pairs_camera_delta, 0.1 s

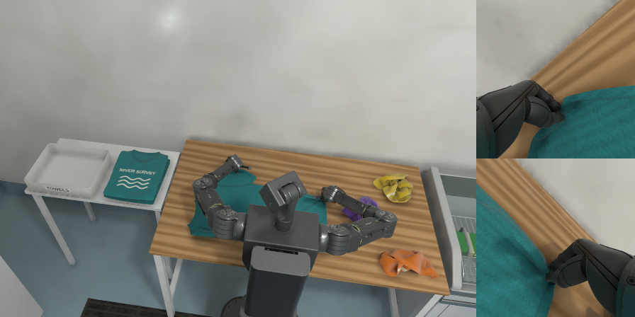R 449 218 2084, -3 67 74, 14 -73 67, 0, tips 14 30 105, 19 43 106, 7 43 106, -11 39 102, -23 40 92. L -11 70 2208, -4 68 73, 1 74 -68, 0, tips 13 -32 105, 19 -43 106, 5 -40 106, -11 -38 102, -24 -40 92. Base. Camera 1651, 3 -69 -72

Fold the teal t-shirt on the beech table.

R: position x=-1 y=+1 z=+0 rotation rx=-0.2 ry=-0.1 rz=+0.1 thumb thumb_x=+3 thumb_y=+34 thumb_z=-18 index index_x=-3 index_y=-19 index_z=-9 middle middle_x=-3 middle_y=-11 middle_z=-6 ring ring_x=+0 ring_y=+0 ring_z=+0 little little_x=+0 little_y=+0 little_z=+0 | L: position x=-1 y=+0 z=-1 rotation rx=-0.2 ry=+0.0 rz=+0.0 grip=+1 thumb thumb_x=+4 thumb_y=-34 thumb_z=-19 index index_x=-4 index_y=+20 index_z=-10 middle middle_x=-1 middle_y=+11 middle_z=-6 ring ring_x=+0 ring_y=+0 ring_z=+0 little little_x=+0 little_y=-1 little_z=+0 | base forward=+0 left=+0 turn_left=+0.0
